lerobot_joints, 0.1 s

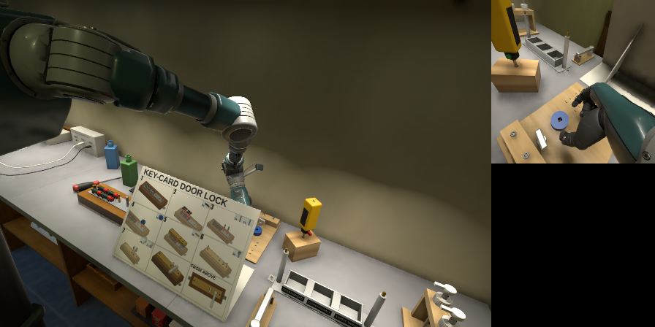R joints 67 41 -124 57 -92 82 24, 420 -459 59, 5 -44 -90, -99 -13 0, 35, tips 15 12 124, 15 81 126, 6 44 75, -10 40 66, -22 39 59. Torso joints 905. Base. Camera -308 -490 637, 90 10 -42, 17 -98 11
{"j1.pos": 67.2, "j2.pos": 41.3, "j3.pos": -123.7, "j4.pos": 56.7, "j5.pos": -92.3, "j6.pos": 82.2, "j7.pos": 24.4, "grip.pos": 36, "thumb_x.pos": 15.2, "thumb_y.pos": 12.5, "thumb_z.pos": 124.5, "index_x.pos": 15.3, "index_y.pos": 80.7, "index_z.pos": 125.7, "middle_x.pos": 6.1, "middle_y.pos": 44.0, "middle_z.pos": 74.6, "ring_x.pos": -10.0, "ring_y.pos": 40.3, "ring_z.pos": 65.8, "little_x.pos": -21.5, "little_y.pos": 39.4, "little_z.pos": 59.4, "t1.pos": 904.7, "forward.pos": 0.0, "left.pos": 0.0, "turn_left.pos": 0.0}

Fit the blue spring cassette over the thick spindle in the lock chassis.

{"j1.pos": 64.3, "j2.pos": 39.7, "j3.pos": -123.6, "j4.pos": 51.5, "j5.pos": -92.5, "j6.pos": 79.8, "j7.pos": 20.7, "grip.pos": 36, "thumb_x.pos": 15.3, "thumb_y.pos": 12.5, "thumb_z.pos": 124.5, "index_x.pos": 15.3, "index_y.pos": 80.8, "index_z.pos": 125.7, "middle_x.pos": 6.0, "middle_y.pos": 43.9, "middle_z.pos": 74.6, "ring_x.pos": -10.0, "ring_y.pos": 40.3, "ring_z.pos": 65.8, "little_x.pos": -21.3, "little_y.pos": 39.4, "little_z.pos": 59.5, "t1.pos": 904.7, "forward.pos": 0.0, "left.pos": 0.0, "turn_left.pos": 0.0}
